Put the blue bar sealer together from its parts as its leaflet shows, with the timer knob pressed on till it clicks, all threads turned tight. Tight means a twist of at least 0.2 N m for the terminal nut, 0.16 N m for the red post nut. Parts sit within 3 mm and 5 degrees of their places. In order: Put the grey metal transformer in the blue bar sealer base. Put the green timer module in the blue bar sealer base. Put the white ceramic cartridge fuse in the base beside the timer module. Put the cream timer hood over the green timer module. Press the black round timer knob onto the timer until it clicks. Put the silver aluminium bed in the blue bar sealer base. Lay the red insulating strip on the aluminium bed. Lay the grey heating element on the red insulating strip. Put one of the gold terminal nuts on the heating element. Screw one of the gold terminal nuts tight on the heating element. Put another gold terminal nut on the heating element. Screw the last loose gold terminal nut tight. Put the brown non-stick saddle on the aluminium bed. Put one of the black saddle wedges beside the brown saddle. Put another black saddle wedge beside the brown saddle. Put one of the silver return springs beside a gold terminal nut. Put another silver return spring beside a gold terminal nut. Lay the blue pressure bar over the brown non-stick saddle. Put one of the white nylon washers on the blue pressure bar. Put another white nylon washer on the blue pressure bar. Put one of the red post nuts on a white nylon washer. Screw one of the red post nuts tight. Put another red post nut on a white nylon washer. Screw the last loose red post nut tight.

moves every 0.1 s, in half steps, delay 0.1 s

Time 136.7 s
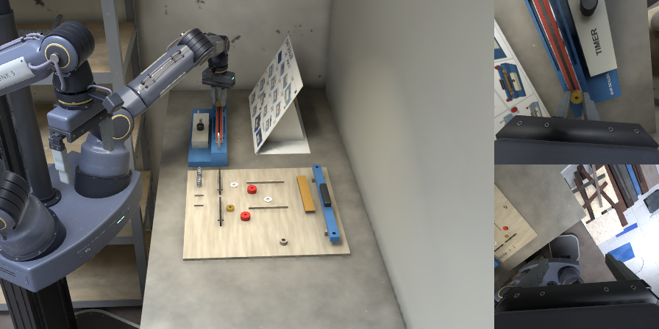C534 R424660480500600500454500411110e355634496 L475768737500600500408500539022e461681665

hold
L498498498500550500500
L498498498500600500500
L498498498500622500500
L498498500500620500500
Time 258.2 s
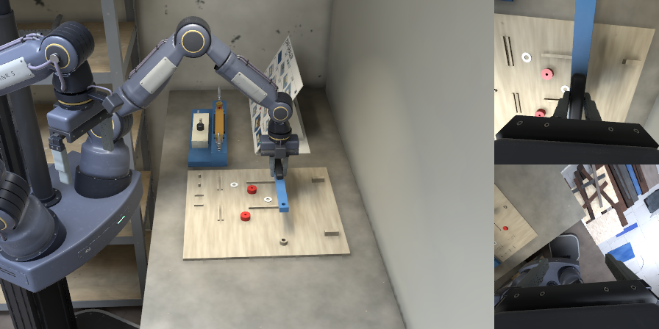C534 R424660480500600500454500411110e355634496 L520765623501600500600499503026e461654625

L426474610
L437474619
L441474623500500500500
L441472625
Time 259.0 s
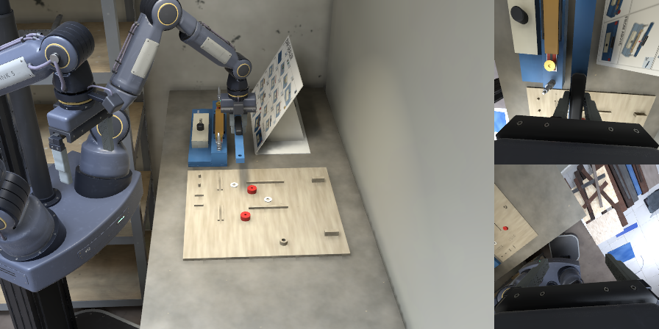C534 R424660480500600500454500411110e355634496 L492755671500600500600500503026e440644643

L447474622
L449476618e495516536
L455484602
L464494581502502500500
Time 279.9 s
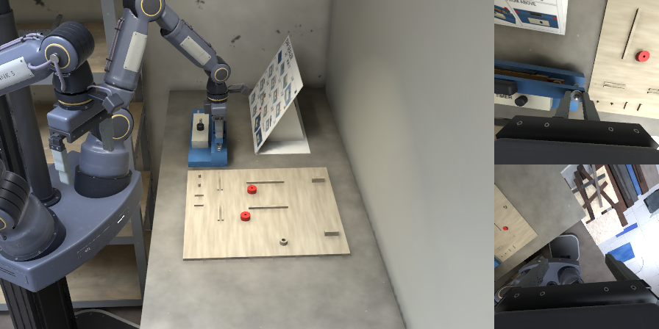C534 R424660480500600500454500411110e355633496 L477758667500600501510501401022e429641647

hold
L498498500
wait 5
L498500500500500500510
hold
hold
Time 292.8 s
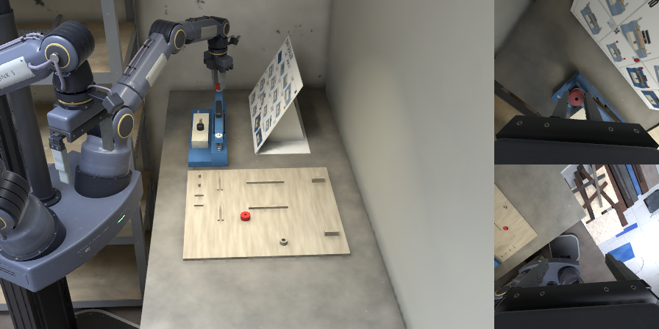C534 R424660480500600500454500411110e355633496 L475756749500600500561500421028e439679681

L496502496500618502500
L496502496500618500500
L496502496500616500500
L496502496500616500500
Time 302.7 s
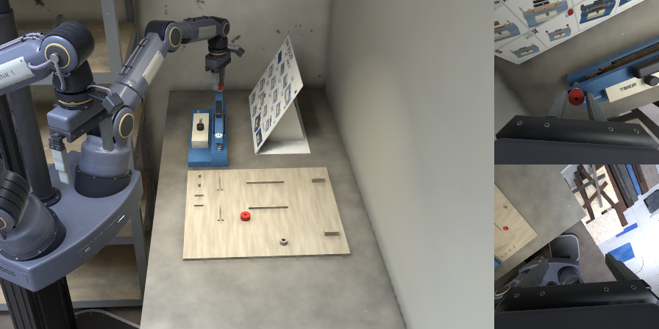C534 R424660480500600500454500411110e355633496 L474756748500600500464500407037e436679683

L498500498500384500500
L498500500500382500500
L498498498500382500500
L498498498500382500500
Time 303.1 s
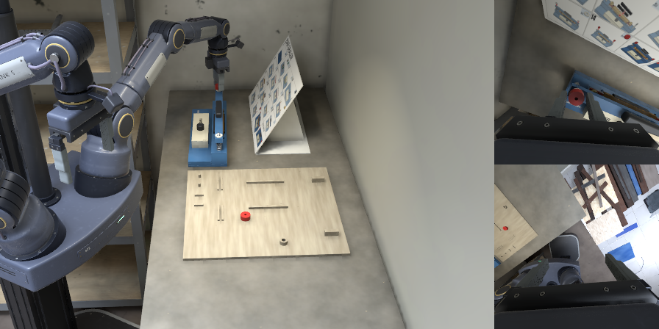C534 R424660480500600500454500411110e355633496 L474757748500600500547500412037e438679681

L498498498500382498500
L498498500500384498500
L496496500500384500500
L498498498500380500500
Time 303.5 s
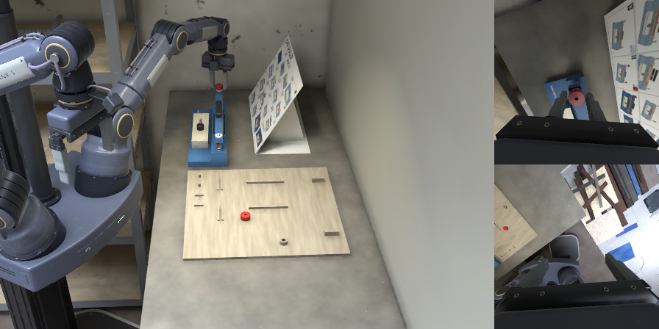C534 R424660480500600500454500411110e355633496 L475756748500600500598500478037e441679680

L498498498500382500500
L498498498500382500500
L498498498500384500500
L498498498500384500500
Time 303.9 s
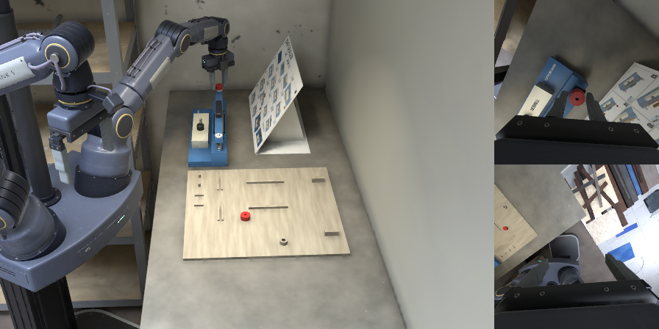C534 R424660480500600500454500411110e355633496 L474756748500600500579500561037e443679679

L498498500500382498500
L498498500500382498500
L498498498500384500500
L498498498500384500500
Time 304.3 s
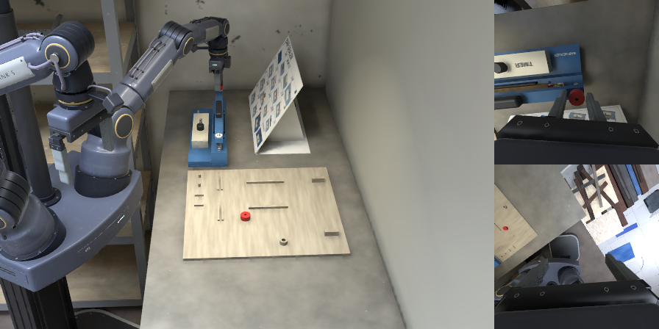C534 R424660480500600500454500411110e355633496 L474757748500600500505500600037e446680678

L498498498500382500500
L498498500500390500480
L498498500500418500500
L498498498500452500500
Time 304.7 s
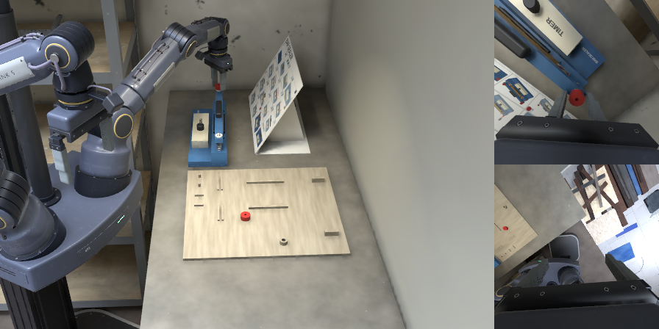C534 R424660480500600500454500411110e355633496 L474756748500600500429500570037e448681677

L498498498500478500500
hold
hold
hold
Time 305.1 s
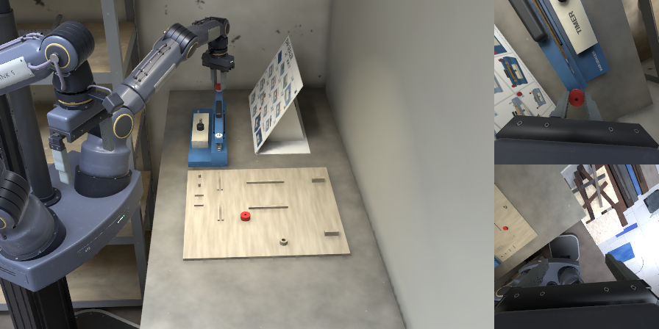C534 R424660480500600500454500411110e355633496 L474757748500600500415500553027e448681676

hold
L498498500500548500500
L498498500500594500500
L498498498500616498500
L498498498500618498500
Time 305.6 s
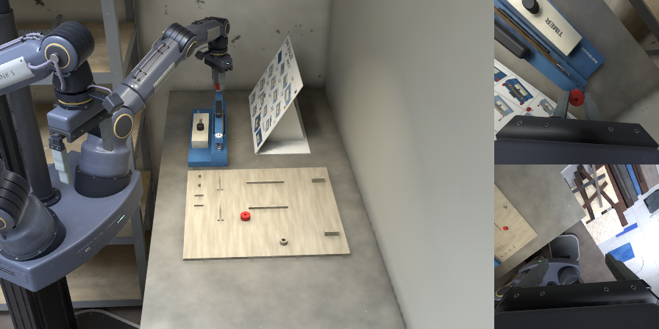C534 R424660480500600500454500411110e355633496 L474757748500600500446500584027e448681677

L498498498500616500500
L498498498500616500500e483494509
L498498498500618500500
L498496498500618498500
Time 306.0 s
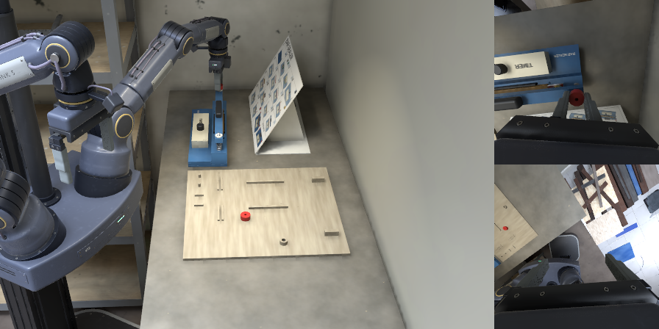C534 R424660481500600500454500411110e355633496 L474757749500600500528500596027e445680678

L498496498500618498500
L498496498500618500500
L498496496500618500500
L498496496500618500500
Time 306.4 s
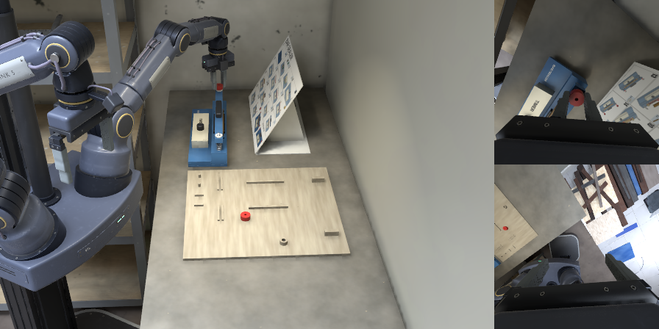C534 R424660481500600500454500411110e355633496 L474757749500600500591500542027e442679679

L498496496500618500500
L498496496500616500500
L498496496500620500500
L496496496500618500500
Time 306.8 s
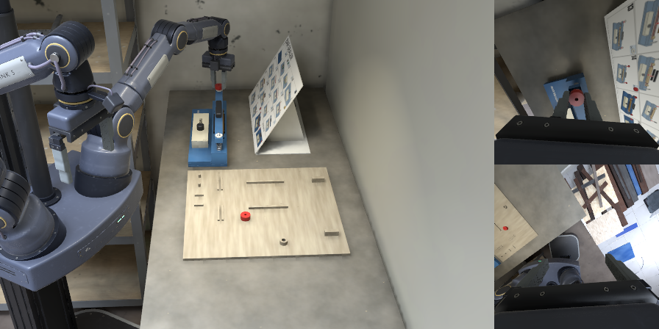C534 R424660481500600500454500411110e355633496 L475757749500600500590500457027e440679680

L496496496500616500500
L496496496500618500500
L496496496500618500500
L496496496500614500500
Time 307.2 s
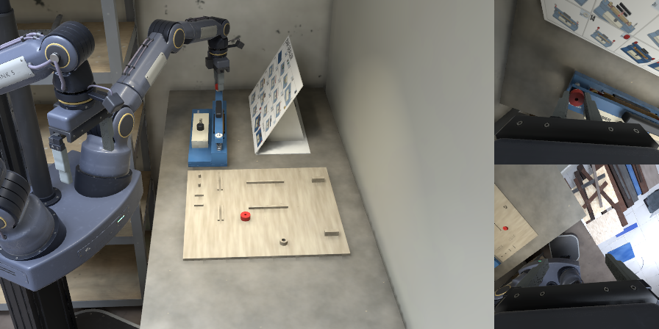C534 R424660480500600500454500411110e355633496 L475757749500600500527500404027e438678681

L496496498500618500500
L496496498500618500500
L496496498500616500500
L496496498500618500500
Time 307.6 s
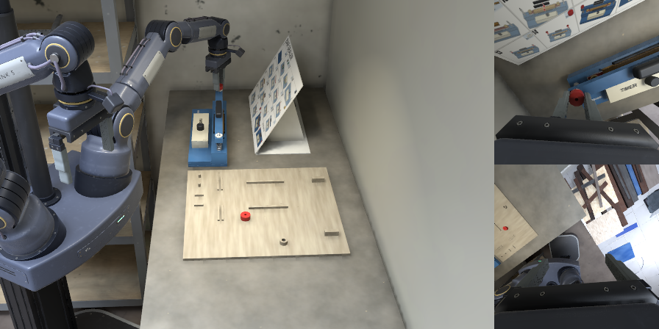C534 R424660480500600500454500411110e355633496 L475757748500600500445500416027e436679683

L496496498500618500500
L496496498500616500500
L496496498502616500500
L498496498502610500510
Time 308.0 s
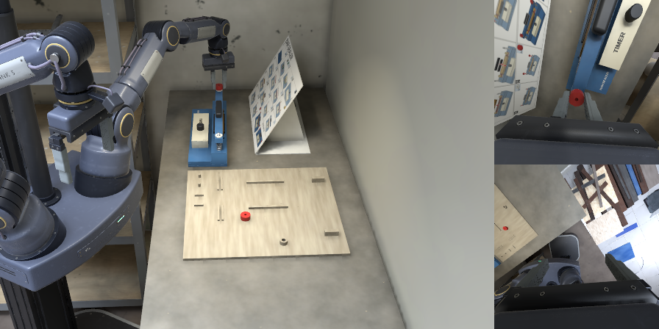C534 R424660480500600500454500411110e355633496 L475757748500600500401500487027e434680684

L498496498500584500500
L498496498500550500500
L498496500500522500500
hold
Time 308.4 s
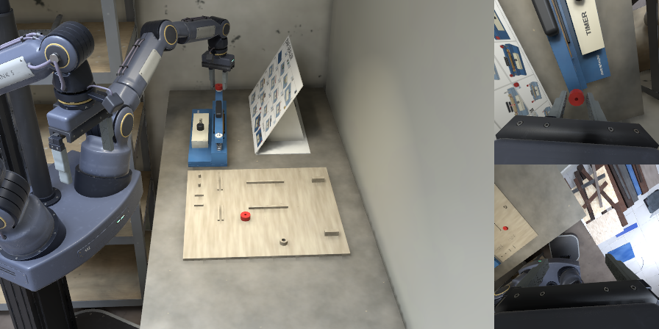C534 R424660480500600500454500411110e355633496 L474756748500600500408500540037e432680685

hold
hold
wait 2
L498498498500452500500
L498498498500406500500
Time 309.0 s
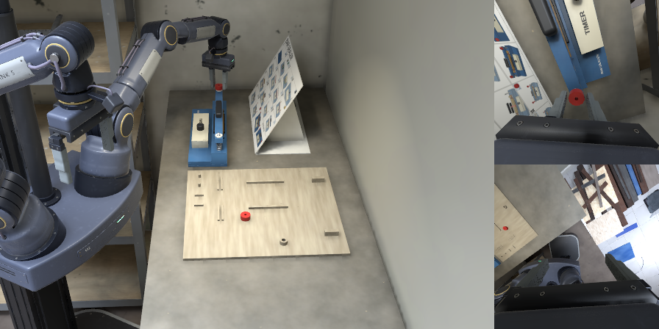C534 R424660480500600500454500411110e355633496 L474756749500600500408500540037e432680685

L498498498500386500500
L498498498500384500500
L498498498500382500500e504500498
L498498498500382500500
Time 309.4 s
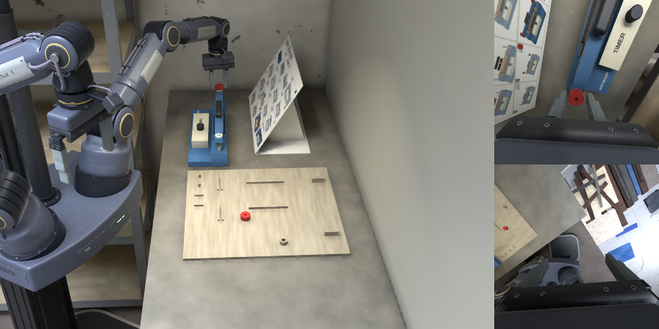C534 R424660480500600500454500411110e355633496 L474757748500600500406500466037e434680684

L496498500500384500500
L498498500500384500500
L498498498500384500500
L498498498500382500500
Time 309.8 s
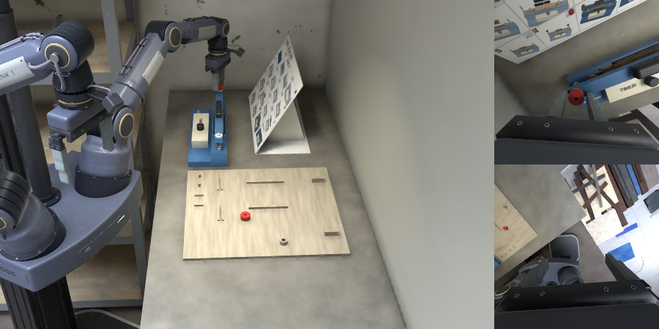C534 R424660480500600500454500411110e355633496 L474757748500600500465500406037e436679683

L498498498500384500500
L498500500500384500500
L498498498500384500500
L498498498500382500500
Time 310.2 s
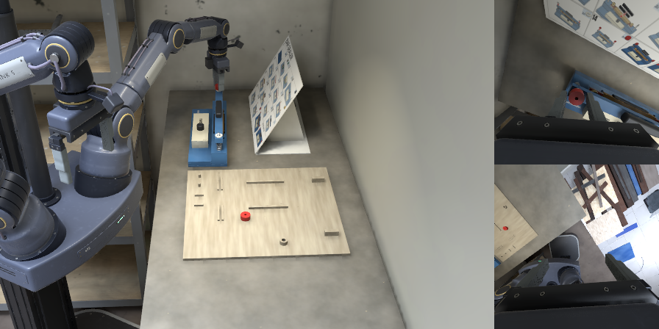C534 R424660480500600500454500411110e355633496 L474757748500600500549500413037e438679681

L498498498500384500500
L498498498500382500500
L498498500500382500500
L498498498500382498500
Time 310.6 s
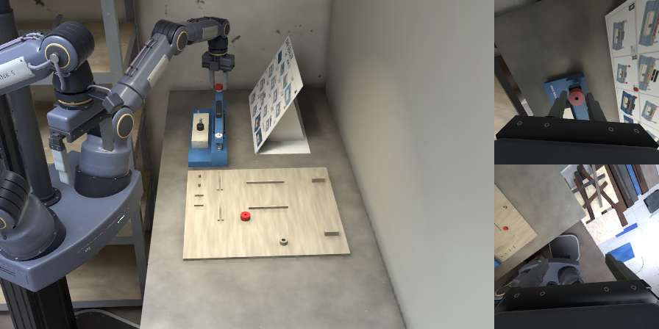C534 R424660480500600500454500411110e355633496 L474757748500600500598500479037e441679680

L498498498500382498500
L498498500500382500500
L498498498500382500500
L498498498500384500500
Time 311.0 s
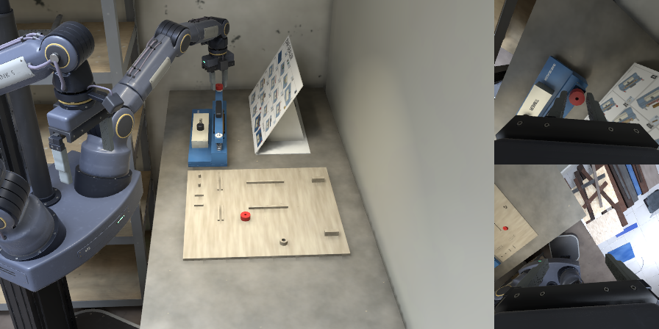C534 R424660480500600500454500411110e355633496 L474757748500600500579500562037e443680679

L498496500500384498500
L498498500500384498500
L498498500500384500500
L498498498500382500500
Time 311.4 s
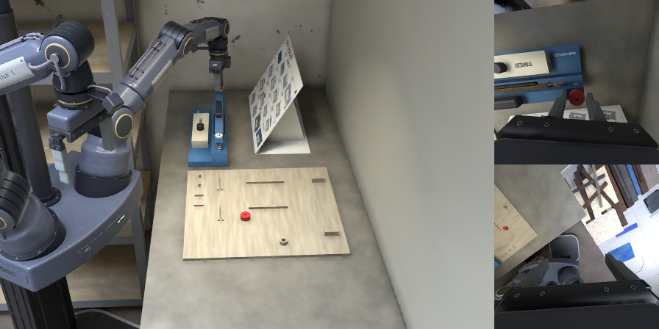C534 R424660480500600500454500411110e355633496 L475757748500600500506500600037e446680678

L498498498500382500500
L498498498500388500479
L498498498500416500500
L498498498500450500500
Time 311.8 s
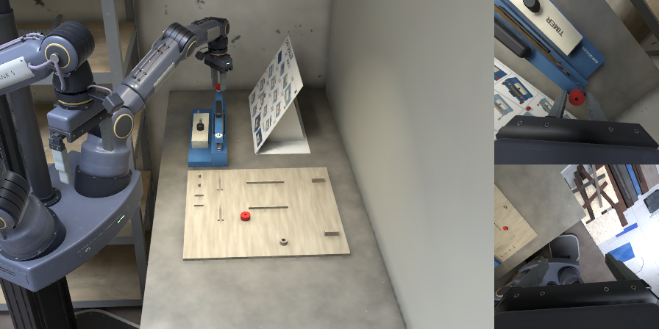C534 R424660480500600500454500411110e355633496 L474757748500600500429500570037e448681677

L496498498500478500500
hold
hold
hold
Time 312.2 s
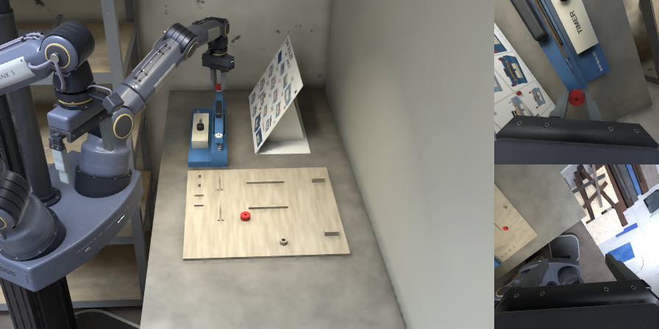C534 R424660480500600500454500411110e355633496 L474757748500600500414500552029e449681676

hold
L498498500500548500500
L498498500500596500500
L498498500500616500500
L498498498500616500500
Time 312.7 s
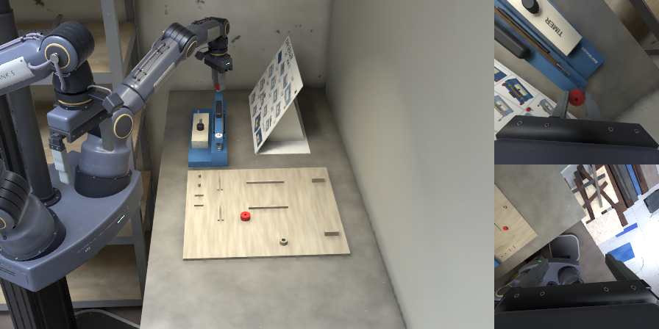C534 R424660480500600500454500411110e355633496 L474757748500600500445500584029e448681677

L498498498500618500500
L498498498500618500500e483496509
L498498498500618500500
L498498498500618498500
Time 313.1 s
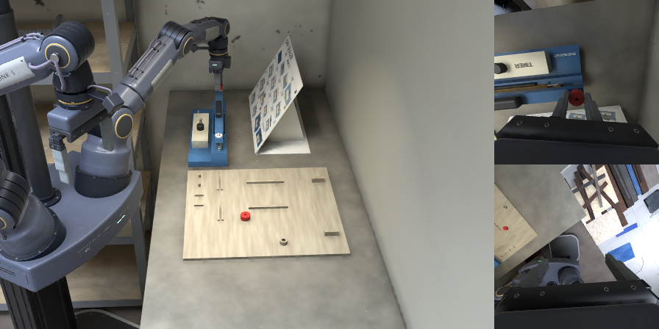C534 R424660480500600500454500411110e355633496 L474757749500600500528500596029e445680678

L498498498500616500500
L498498496500616500500
L498498496500618500500
L498498496500620500500
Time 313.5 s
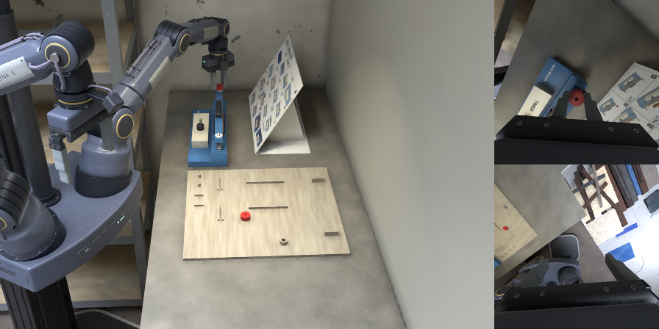C534 R424660481500600500454500411110e355634496 L474757749500600501591500542029e442679679

L498498496498618500500
L498498496498618500500
L498498496500616500500
L496498496500616500500
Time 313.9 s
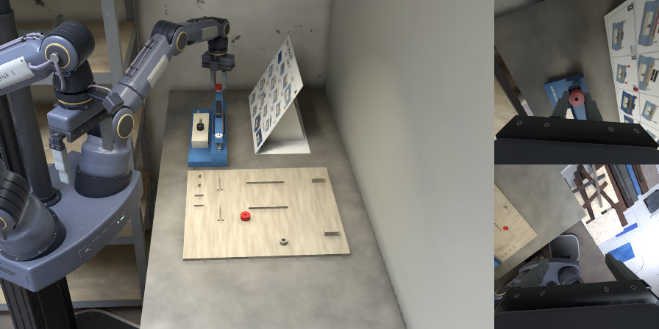C534 R424660480500600500454500411110e355634496 L475757749500600500591500458029e440679680

L496498496500618500500
L496498496500618502500
L496498496500616502500
L496498496500616500500
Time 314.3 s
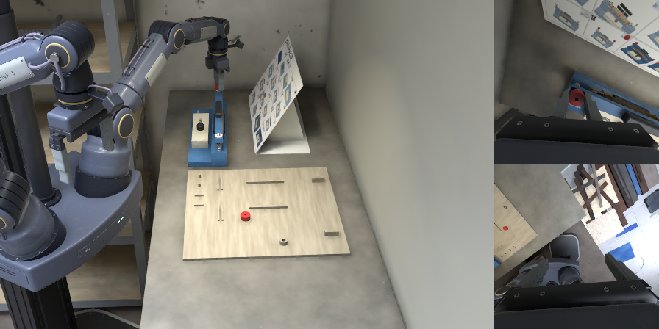C534 R424660481500600500454500411110e355634496 L475757749500600500527500404029e438679681

L496498498500618500500
L496498498500616500500
L496498498500616500500
L496498498500616500500
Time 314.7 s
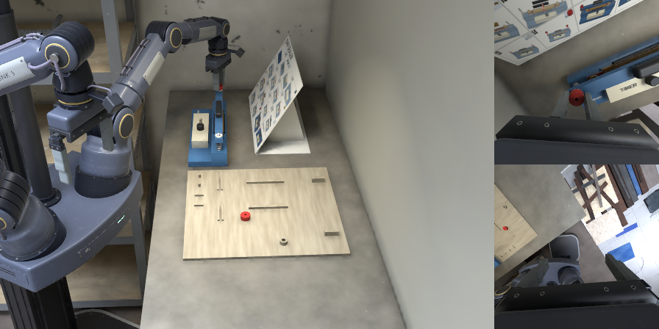C534 R424660480500600500454500411110e355634496 L475757748500600500445500416029e436680683

L496496498500618500500
L496496498502618500500
L496496498502618500500
L498496498500612500510
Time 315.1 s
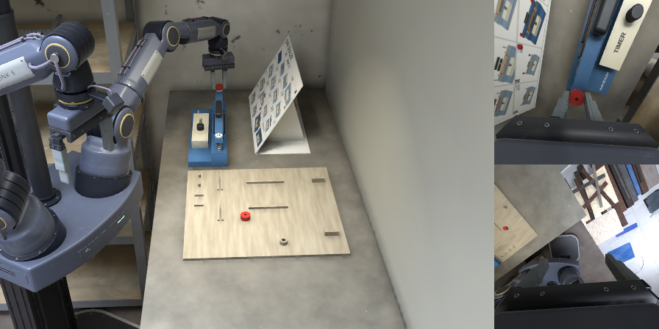C534 R424660480500600500454500411110e355634496 L475757748500600500401500487029e434680684

L498496498500582500508
L498496500500548500500
L498496500500522500500
hold
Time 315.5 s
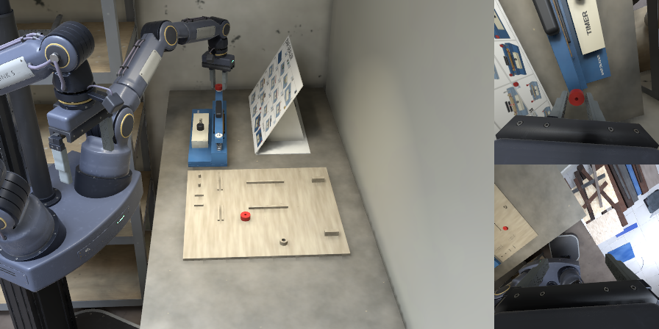C534 R424660480500600500454500411110e355634496 L474757749500600500408500539038e432680685

hold
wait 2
L498500498500456500500
L498500498500414500500
L498498498500394500500
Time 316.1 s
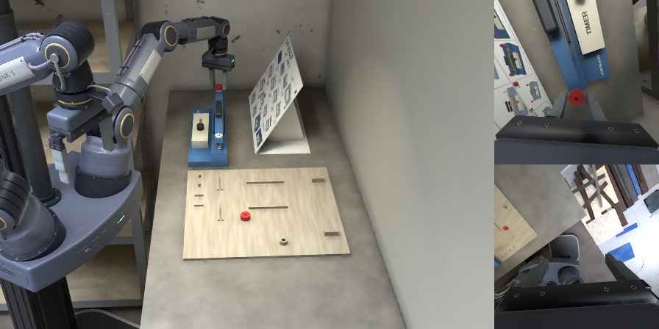C534 R424660480500600500454500411110e355634496 L474757749500600500404500529037e433681685

L498498498500392500500e502498498
L498498498500392500500
L496500498500392500500
L498498500500392500500
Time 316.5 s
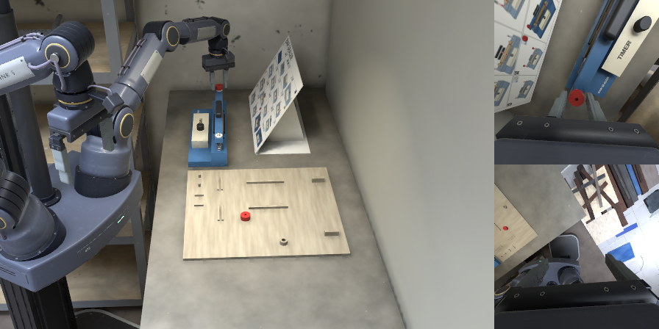C534 R424660480500600500454500411110e355633496 L474757748500600500411500454037e434680684

L500498500500394500500
L498498498500392500500
L496498498500394500500
L498496498500394500500
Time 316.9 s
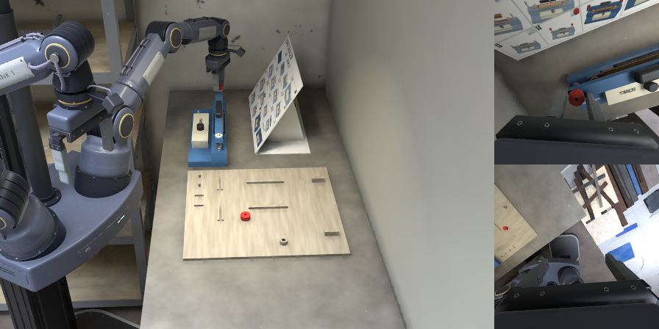C534 R424660480500600500454500411110e355633496 L474757748500600500470500404037e436680683

L498498498500394500500
L498498500500394500500
L498498498500400500480
L498498498500424500500
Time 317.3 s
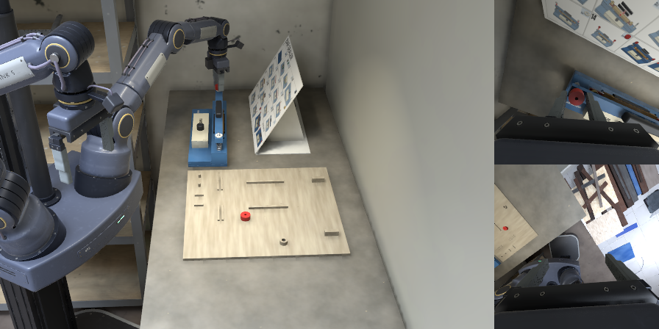C534 R424660480500600500454500411110e355633496 L474757748500600500546500411037e438679682

L498498498500454500500
L498498498500478500500
hold
hold
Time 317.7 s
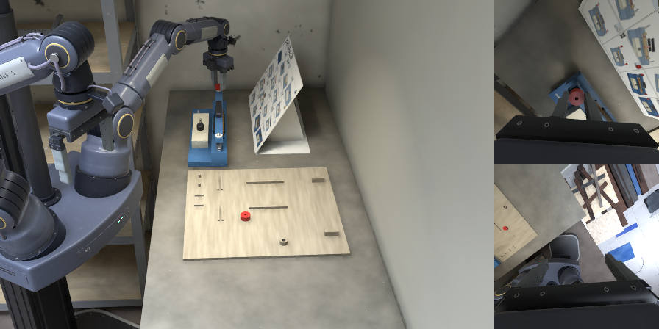C534 R424660480500600500454500411110e355633496 L474757748500600500577500436028e439679681

hold
hold
L498500498500544500500
L498500498500586500500
L498500498500604500500
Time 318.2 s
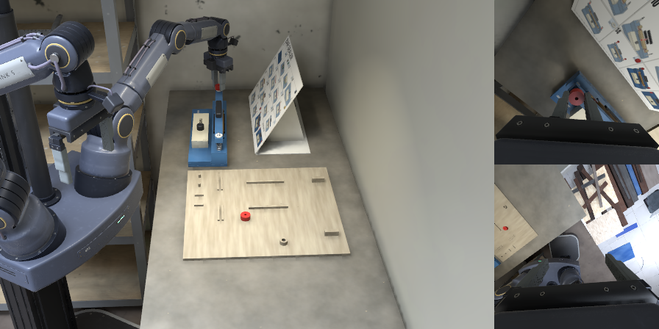C534 R424660480500600500454500411110e355633496 L474757748500600500562500422028e439679681

L498500498500604500500
L498500498500604500500
L498498498500604500500
L498498498500604500500
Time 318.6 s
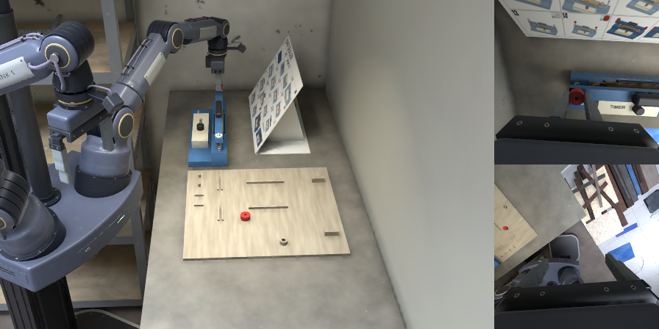C534 R424660480500600500454500411110e355633496 L474757749500600500490500400027e437679682

L498498498500600500500
L498498498500590500500
L500498496500570500500
L498498496500540500500
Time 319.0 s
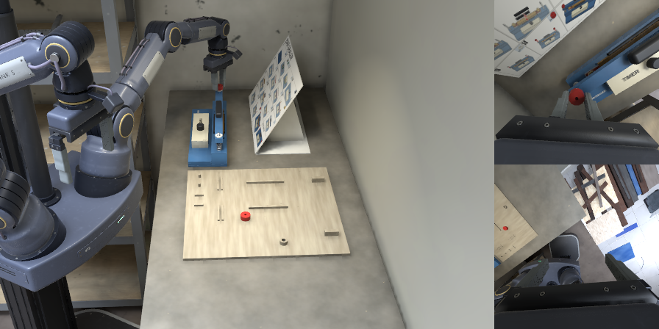C534 R424660481500600500454500411110e355633496 L474757749500600500431500427030e435680683

hold
hold
L498498498500502500510
L498498498500502500508
hold
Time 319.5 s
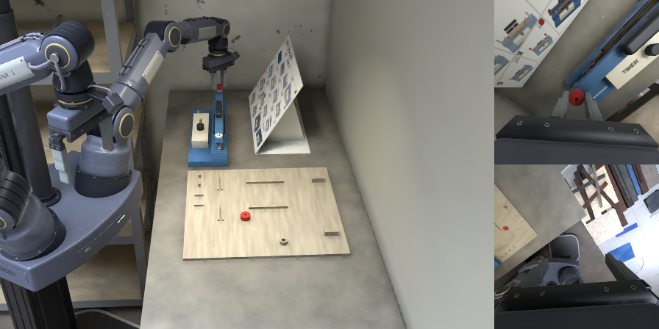C534 R424660480500600500454500411110e355633496 L475757748500600500423500436029e435679683

hold
hold
hold
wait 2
L498472498
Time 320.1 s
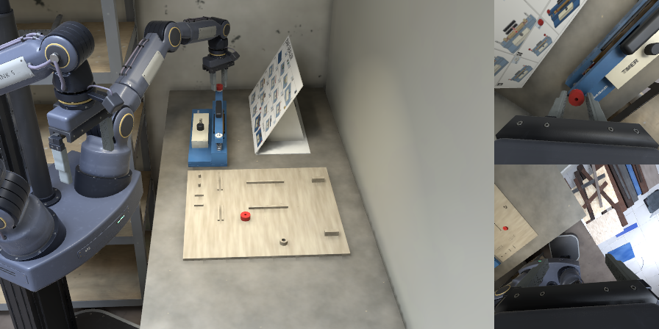C534 R424660480500600500454500411110e355633496 L475757748500600500423500436037e435680683

L497448490
L501432466500496498500
L505434437500492500500
L511454409500482500500
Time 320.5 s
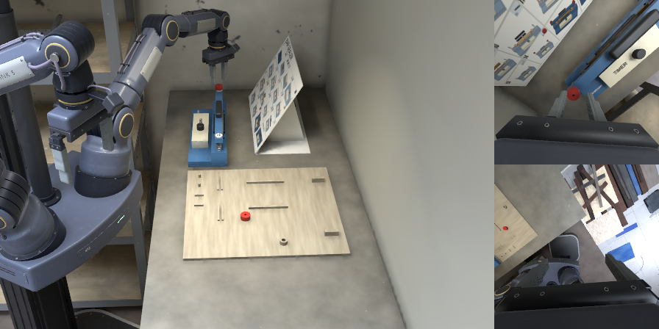C534 R424660481500600500454500411110e355633496 L475747744500600500424500435037e434673680

L514482389500472500505e486420441
L515504379498460500500e488430441
L517514372498454500500e494440440
L515520373498450500500e496450444
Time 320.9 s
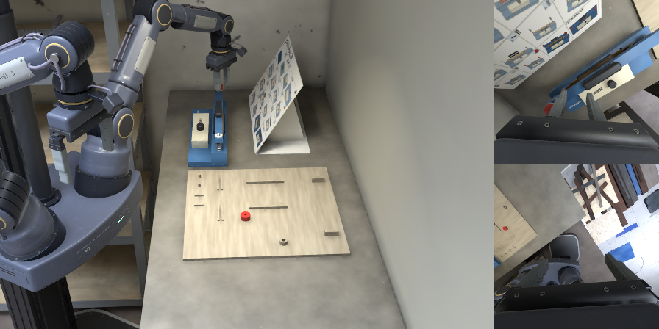C534 R424660480500600500454500411110e355633496 L479744721500600500441500419039e431656668

L515520375500450500500
L515520373500448500500
L515520373498450500500
L515522371498448500500
